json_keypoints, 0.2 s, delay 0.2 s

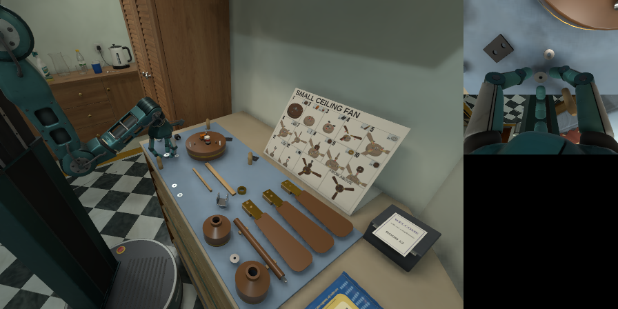R 296 225 32, 0 0 -100, -2 -100 0, 34, tips 0 -25 152, 22 13 152, -22 13 152. Base. Camera 536 -562 566, 4 81 -58, 100 -7 -2
{"arm": {"points": [296.5, 225.7, 152.3, 296.6, 252.4, 32.2, 295.7, 198.1, 32.4], "thumb": [0.0, -25.4, 152.2], "index": [22.0, 12.7, 152.4], "middle": [-22.1, 12.8, 152.4]}, "base": [0.0, 0.0, 0.000]}

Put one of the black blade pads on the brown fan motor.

{"arm": {"points": [296.3, 225.6, 145.2, 296.6, 252.3, 25.2, 295.7, 198.4, 25.3], "thumb": [0.0, -25.5, 152.2], "index": [22.0, 13.0, 152.4], "middle": [-22.1, 13.0, 152.3]}}
